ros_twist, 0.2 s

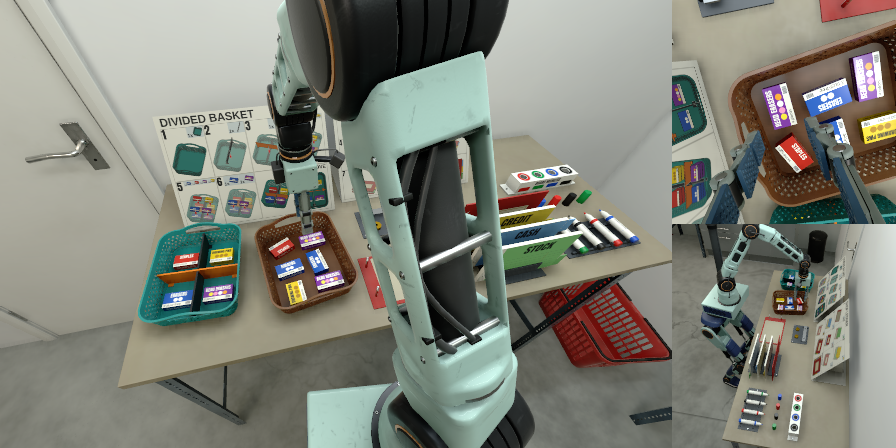R 469 165 108, -1 0 -100, -98 -22 1, 49. Base. Camera -2 128 616, 66 -6 -75, -9 -100 0

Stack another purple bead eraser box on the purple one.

twist: {linear: {x: 0.026, y: -0.058, z: -0.047}, angular: {x: -0.01, y: 0.01, z: 0.03}}
gripper: {position: 0.049}
cmd_vel: {linear: {x: 0.000, y: 0.000}, angular: {z: 0.00}}
